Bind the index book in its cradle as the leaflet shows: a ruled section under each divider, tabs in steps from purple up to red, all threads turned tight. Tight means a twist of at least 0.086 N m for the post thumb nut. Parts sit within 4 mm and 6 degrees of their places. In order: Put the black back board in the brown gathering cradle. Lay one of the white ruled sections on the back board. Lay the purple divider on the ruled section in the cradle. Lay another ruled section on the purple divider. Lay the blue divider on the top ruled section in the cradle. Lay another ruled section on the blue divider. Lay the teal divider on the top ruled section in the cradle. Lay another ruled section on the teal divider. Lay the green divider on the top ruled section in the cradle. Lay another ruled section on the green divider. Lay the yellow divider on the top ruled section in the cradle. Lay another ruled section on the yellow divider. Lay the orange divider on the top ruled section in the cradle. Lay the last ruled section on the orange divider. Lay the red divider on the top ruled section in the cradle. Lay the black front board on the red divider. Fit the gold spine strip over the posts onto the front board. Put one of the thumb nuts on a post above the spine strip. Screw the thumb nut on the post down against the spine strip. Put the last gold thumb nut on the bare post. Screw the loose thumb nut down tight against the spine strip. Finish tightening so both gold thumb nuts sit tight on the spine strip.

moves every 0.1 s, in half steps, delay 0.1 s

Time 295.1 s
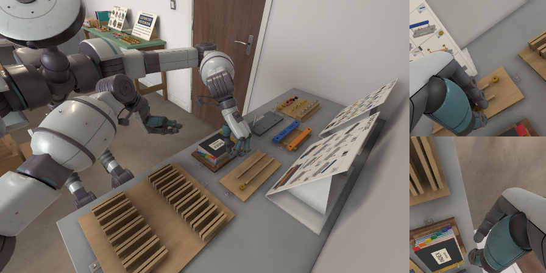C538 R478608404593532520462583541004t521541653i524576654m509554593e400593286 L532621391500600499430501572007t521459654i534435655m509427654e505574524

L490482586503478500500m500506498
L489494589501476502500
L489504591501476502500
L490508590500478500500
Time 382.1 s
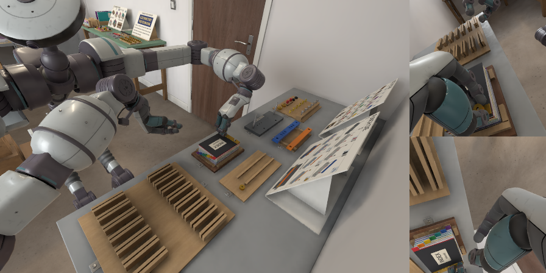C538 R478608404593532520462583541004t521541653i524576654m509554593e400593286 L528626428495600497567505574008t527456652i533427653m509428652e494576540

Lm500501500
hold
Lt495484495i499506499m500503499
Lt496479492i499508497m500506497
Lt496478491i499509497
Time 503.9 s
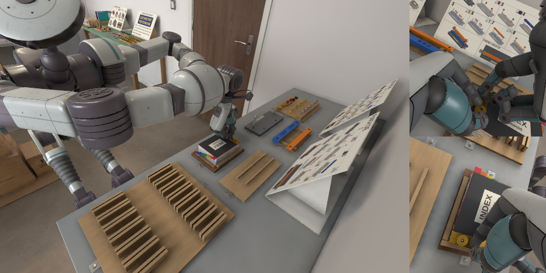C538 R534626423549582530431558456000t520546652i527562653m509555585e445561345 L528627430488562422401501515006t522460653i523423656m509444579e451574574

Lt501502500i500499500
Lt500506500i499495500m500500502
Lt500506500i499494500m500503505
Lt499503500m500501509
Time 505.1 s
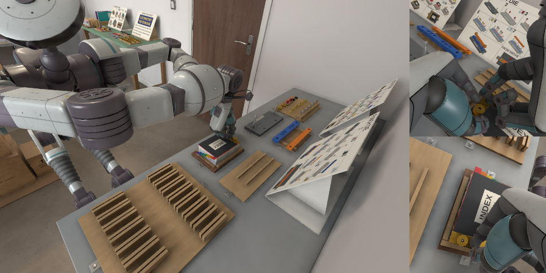C538 R534626423549582530431558456000t520546651i527562653m509555585e445561345 L527627430513562422402499483013t522465653i523418655m509446591e453584573

Le511508495
L503502500500498500500
hold
hold
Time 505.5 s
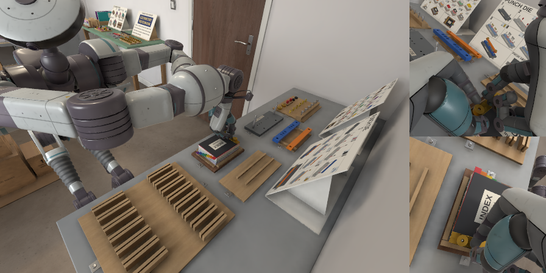C538 R534626423549582530431558456000t520545651i527562653m509555585e445562345 L527627430520562424403500475012t522465653i523419655m509446592e454585573

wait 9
Lt500498500i501503500
Lt500495500i501506500
hold
Lt499495500i500506500
Lt500496500i500501500
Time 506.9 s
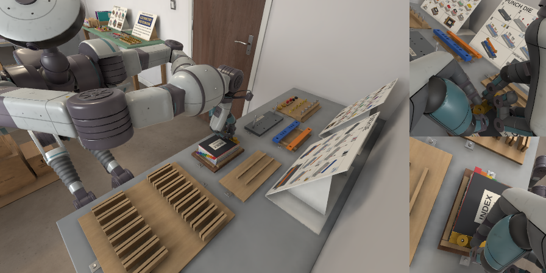C538 R534626423549582530431558456000t520545651i527562653m509555585e445562345 L527627430520562424403500475006t522461653i524423655m509445593e454585573

Lt500497499i501506498
Lt501489497i502513496m500500497
Lt502482494i504521493m500501496
L502502499t502480493i504522492
Lt502479493i504522492m500500496
Li503522492m500500496
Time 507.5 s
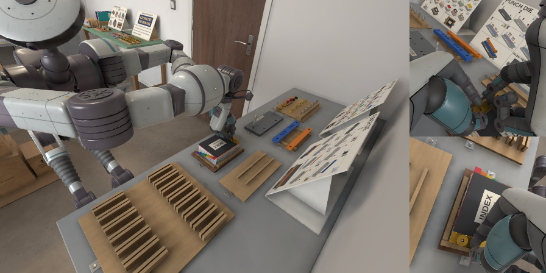C538 R534626423549582530431558456000t520545651i527562653m509555585e445562345 L527627430520562424403500475003t522459653i525425655m509446589e454585573

Lm500500496
Lm500500496
hold
Lm500500496
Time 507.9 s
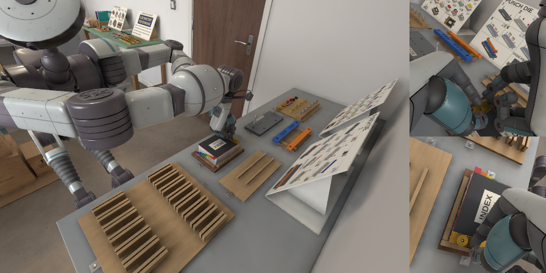C538 R534626423549582530431558456000t520545651i527562653m509555585e445561345 L527627430520562424403500475003t522459653i524425655m509446584e454585573

hold
Lm500499497
hold
hold
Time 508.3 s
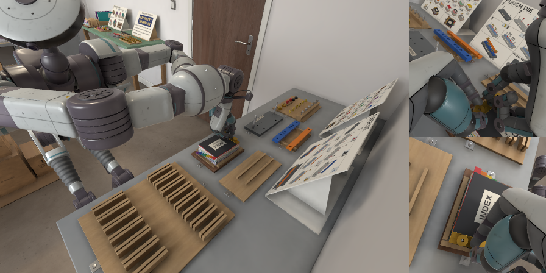C538 R534626423549582530431558456000t520545651i527562653m509555585e445561345 L527627430520562424403500475003t522459653i524425655m509445580e454585573

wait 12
L504502499500514500500
L507502500500528500500
L507502500500534500500
L507502500500536500500
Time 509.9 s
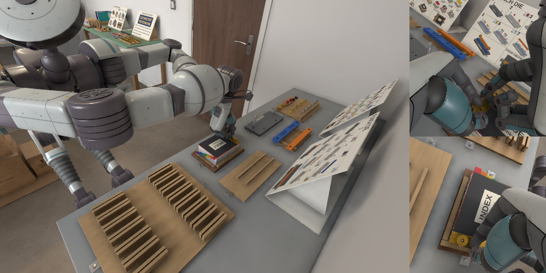C538 R534626423549582530431558456000t520545651i527562653m509555585e445562345 L527627430508562422400500491004t522459653i524425655m509445580e451583574

L506502498498536501500
L506500498498532501500
L504500499500520500500
hold
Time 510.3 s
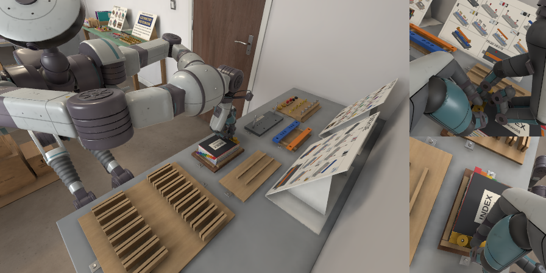C538 R534626423549582530431558457000t520545651i527561653m509555585e445561345 L528627429490562422401500512003t522458653i524425655m509445580e452575574

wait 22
R503508500t500501500i500510503m500500501 Lt501490497i502511497
R503504500t500496500i500515503m500500504 Lt500501500i500501500
R503494500t500490501i499520504m500500507 L501500502i500499500
R503484500t500488501i499520504m500500507 L501498502
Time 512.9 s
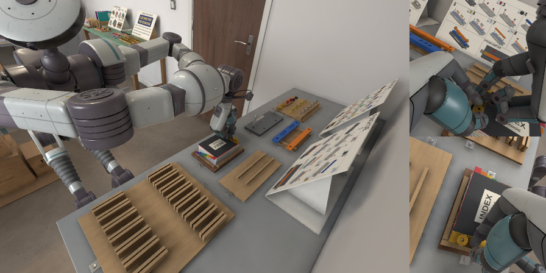C538 R534625423549582530431558456000t520542652i527567653m509554589e445561345 L528627430490562422401500513006t522461653i524424655m509445580e451575574

R500474500t500493500i498517503 Lt500500499i500499500e498504501
R496468498t500498500i497511501 L500498500
R487464495503502498500t501502500i497502500 L500496503t500504500i499495500m500500501
R475464488505504497500i498497500 L500492507t500508500i499493499m500501506
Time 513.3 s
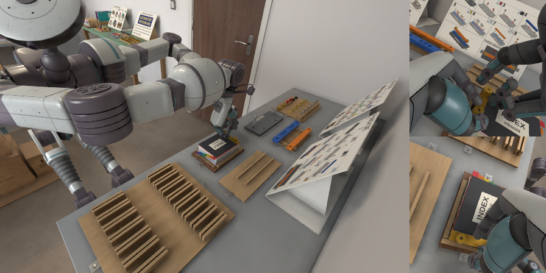C538 R533619422550581531431558457013t520535652i524583656m509555593e444558344 L528626430490562422401500513008t522461653i524422655m509445580e451575574

R459468477509508496500t501503501i500495500 L500484510t500507500i499494499
R449474473513510494500i500496499 L501480512t499503501i499497500m500503506
R442478470514512492500i500497499 L502480513502502499500m500502505
R439480469514514492500t500501500 L503480510505506497500m500501505
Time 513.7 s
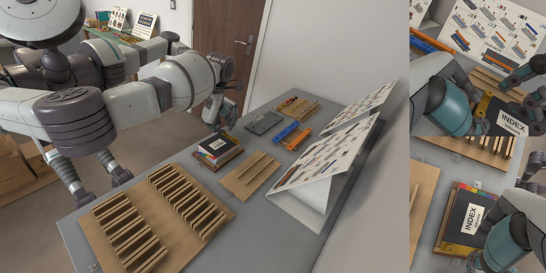C538 R525613418555577533431564466008t521538653i524578656m509555593e440556333 L528623432490562422401500513016t522468653i523416655m509447586e449574575

R439482469514514492500t500501500i500499500 L502484506511512495500m500500503
R438484471516514491500 L502488499516518491500m500499502
R437488473517516490500t500501500i500499500 L501490494520522486500m500499502e519492489
R438494478519520489500t500502500i500499500 L501490492521524485500
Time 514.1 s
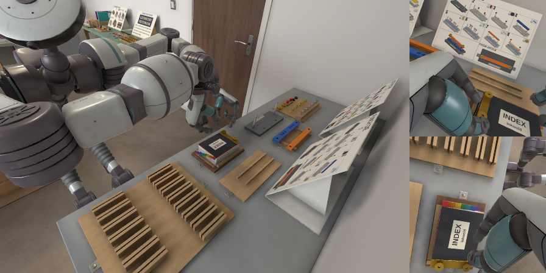C538 R510608411566567534434573484006t521539653i524577655m509555593e427557312 L528620433486571431403505525015t521467654i523416655m509447591e450569574

R438498485522520487500 L500492490522524487500m500499502
R438504488524522485500t500501500 L500494493522522487500
R438504488524522485500e442522438 L499492491522524487500
R439504489524522485500e442524443 L499492491524524485500
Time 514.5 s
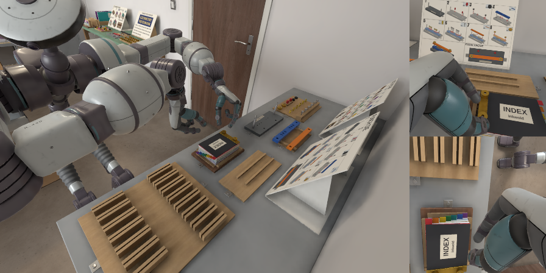C538 R497608408579553531442581507004t521540653i524576655m509555593e414562297 L528619432483583447410509543015t521467654i523416655m509446592e456569572

R437504491524522485500 L500492490523524484500
R439506489521522485500 L500494490522524487500
R443502489521522485500 L500492490522524487500
R447504491521520488500 L499492491522524487500
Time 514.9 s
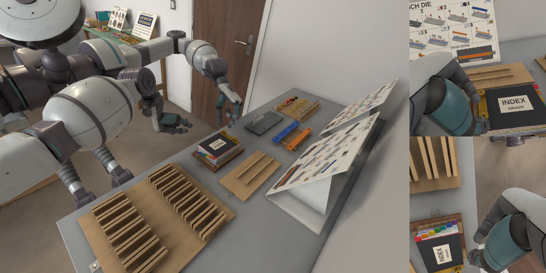C538 R484607405589539524455584530004t521540653i524576655m509555593e403569287 L528617431485592465421510560015t521467654i523416655m509446592e462570568

R458504493516514491500 L499492491522524487500
R472502498510508493500 L499494491521524485500
R487500499505504497500 L499494491521524485500
L499496491524522485500
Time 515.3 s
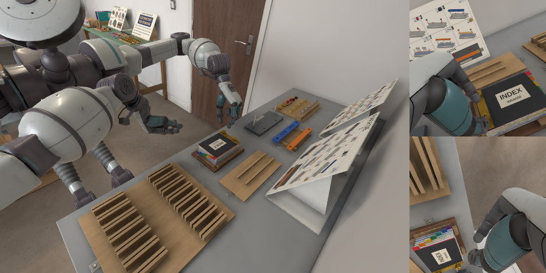C538 R478607404593532520462583541004t521540653i524576655m509555593e398573283 L528616430490598480433508574015t521467654i523416655m509446592e467571565

L499494491522522487500
L497496492521520488500
L497496492516516491500
L498498494510510493500
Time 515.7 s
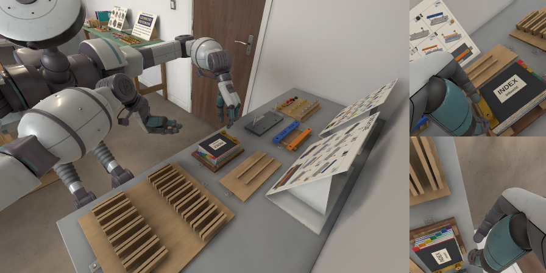C538 R478607404593532520462583541004t521540653i524576655m509555593e397574283 L528615429498600498447501585015t521467654i523416655m509446592e476573559

hold
L498498501502502499500
hold
L500500500
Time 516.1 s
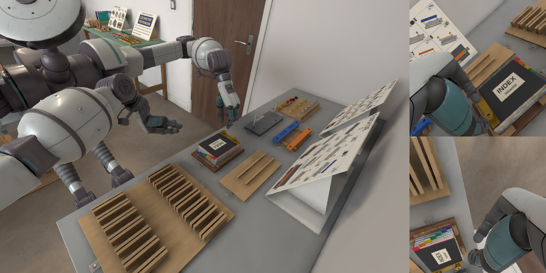C538 R478607404593532520462583541004t521540653i524576655m509555593e397574283 L528615429500600500449500586015t521467654i523416655m509446592e477573558

hold
hold
hold
L497498500
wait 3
Lt500501499i500498500m499499501
Lt500511501i500487502m499498514
